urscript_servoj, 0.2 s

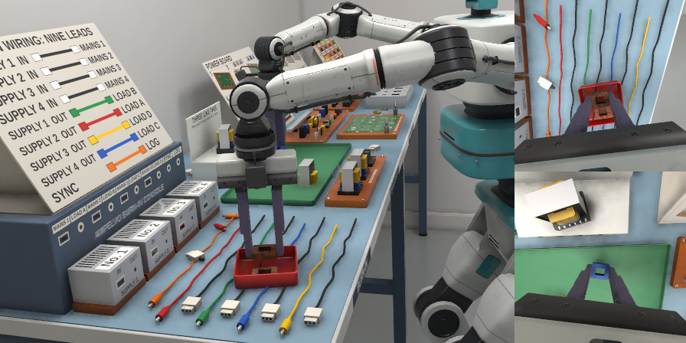R joints 108 30 -112 80 -72 81 -106, 538 -179 54, 0 0 -100, -48 -88 0, 41. L joints 109 43 -124 56 -66 81 -87, 575 427 39, 0 0 -100, -100 5 0, 41. Torso joints 298. Base. Camera 546 1383 466, 3 -96 -29, -100 -1 -8
servoj([1.8893, 0.5195, -1.9476, 1.3967, -1.2606, 1.4161, -1.8454]) # right
rq_move(174) # right
servoj([1.8975, 0.7548, -2.1722, 0.9692, -1.1592, 1.4125, -1.5109]) # left
rq_move(174) # left
set_torso([0.298])
set_base([0.000, 0.000, 0.0000])

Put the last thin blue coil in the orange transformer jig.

servoj([1.9339, 0.5796, -1.9568, 1.4996, -1.2550, 1.4210, -1.6605]) # right
rq_move(193) # right
servoj([1.8732, 0.7571, -2.1706, 0.9733, -1.1647, 1.3878, -1.5077]) # left
rq_move(193) # left
set_base([0.000, 0.000, -0.0001])
